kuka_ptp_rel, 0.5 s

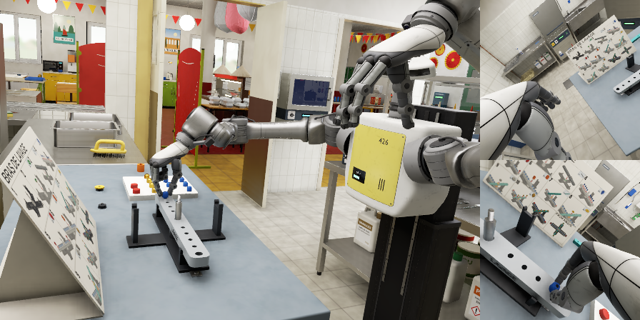R joints 68 50 -59 104 52 -77 61, 734 -162 78, 0 0 -100, 100 10 0, 4, tips 16 35 134, 17 62 135, 7 49 68, -12 47 60. L joints 66 87 -14 111 91 -104 40, 539 439 386, 0 0 -100, -100 0 0, 104, tips 9 10 133, 25 -112 135, 7 -113 135, -11 -113 131. Torso joints 643. Base. Camera 964 911 440, -39 -89 -23, -92 38 9

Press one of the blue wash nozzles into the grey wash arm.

R: PTP_REL {A1 -0.26, A2 0.28, A3 0.11, A4 0.59, A5 -0.12, A6 -0.12, A7 0.21}
R: GRIP(0.0)
R: SET_thumb({thumb_x 0.0, thumb_y 0.1, thumb_z 0.1})
L: PTP_REL {A1 -0.03, A2 0.07, A3 0.07, A4 0.09, A5 0.07, A6 0.00, A7 0.06}
